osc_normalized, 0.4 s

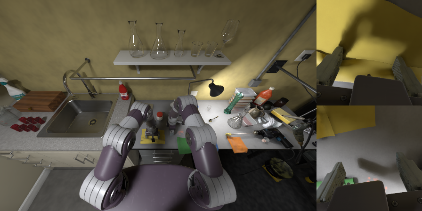R 489 -114 850, 0 0 -100, 100 0 0, 94. L 438 48 815, 1 0 -100, -3 -100 0, 92. Base. Head 0 48. Camera 23 -1 1694, 67 0 -74, 0 -100 0

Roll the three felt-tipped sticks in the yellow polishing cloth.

[0.000, 0.000, 0.000, 0.000, 0.000, 0.000, -0.99, 0.023, -0.004, 0.080, 0.000, 0.000, 0.000, -0.95, 0.000, 0.000, 0.000, 0.000, 0.000]
